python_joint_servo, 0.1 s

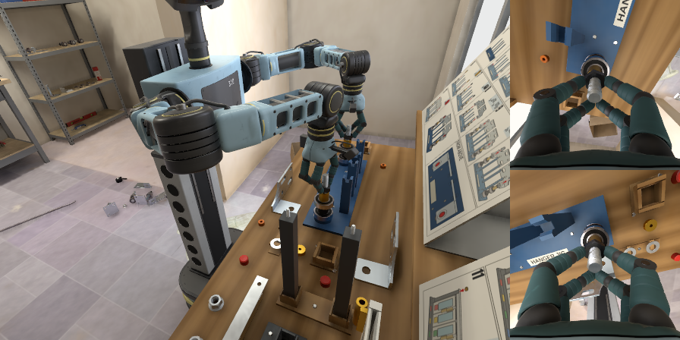R joints 105 36 -100 106 -79 85 -5, 440 -100 122, 0 0 -100, -28 -96 0, 21, tips 19 -19 130, 19 19 131, -19 6 126, -19 -6 126. L joints 94 55 -88 109 -86 94 -112, 452 213 123, 0 0 -100, -97 -24 0, 22, tips 19 19 131, 19 -20 132, -19 -7 128, -19 9 128. Torso joints 619. Base. Camera 584 -653 543, -43 72 -55, 89 45 -10
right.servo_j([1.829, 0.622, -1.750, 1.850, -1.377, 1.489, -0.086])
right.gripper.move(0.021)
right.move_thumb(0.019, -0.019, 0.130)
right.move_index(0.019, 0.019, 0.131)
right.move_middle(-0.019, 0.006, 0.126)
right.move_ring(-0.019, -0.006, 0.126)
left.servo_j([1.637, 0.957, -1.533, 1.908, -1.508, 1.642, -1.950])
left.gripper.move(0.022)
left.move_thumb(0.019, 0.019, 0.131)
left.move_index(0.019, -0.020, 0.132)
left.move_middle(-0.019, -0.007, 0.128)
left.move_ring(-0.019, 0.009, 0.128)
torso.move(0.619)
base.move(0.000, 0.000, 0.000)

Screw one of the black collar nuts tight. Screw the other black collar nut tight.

right.servo_j([1.844, 0.578, -1.769, 1.807, -1.358, 1.474, 0.528])
right.gripper.move(0.006)
right.move_thumb(0.019, -0.006, 0.125)
right.move_index(0.019, -0.004, 0.122)
right.move_middle(-0.019, 0.000, 0.123)
right.move_ring(-0.019, 0.000, 0.123)
left.servo_j([1.621, 0.929, -1.515, 1.857, -1.516, 1.651, -2.584])
left.gripper.move(0.007)
left.move_thumb(0.019, 0.013, 0.129)
left.move_index(0.019, -0.010, 0.129)
left.move_middle(-0.019, -0.011, 0.128)
left.move_ring(-0.019, 0.013, 0.129)
